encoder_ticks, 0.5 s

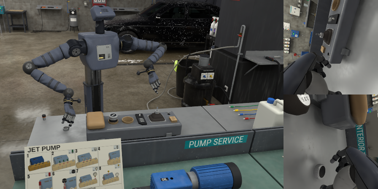R joints -21 71 -33 124 -17 -61 56, 344 -412 43, 11 -54 -83, 98 20 0, 41, tips 15 9 124, 15 85 125, 6 44 74, -10 41 66, -22 39 60. L joints 59 75 -85 135 19 -57 28, 455 279 195, 36 40 -84, -75 67 0, 44, tips 15 -6 124, 15 -87 126, 6 -44 74, -10 -40 66, -22 -39 59. Torso joints 791. Base. Camera 1794 -837 914, -74 54 -40, 57 82 4
1813,2860,1669,3459,1856,1354,2685,41,15,9,124,15,85,125,6,44,74,-10,41,66,-22,39,60,2719,2905,1077,3589,2268,1397,2372,44,15,-6,124,15,-87,126,6,-44,74,-10,-40,66,-22,-39,59,791,0,0,2048

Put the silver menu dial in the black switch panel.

1823,2814,1657,3411,1830,1374,2677,28,15,16,124,15,76,125,6,44,74,-10,41,66,-21,39,60,2719,2905,1077,3589,2268,1398,2372,44,15,-6,124,15,-87,126,6,-44,74,-10,-40,66,-21,-39,59,791,0,0,2048
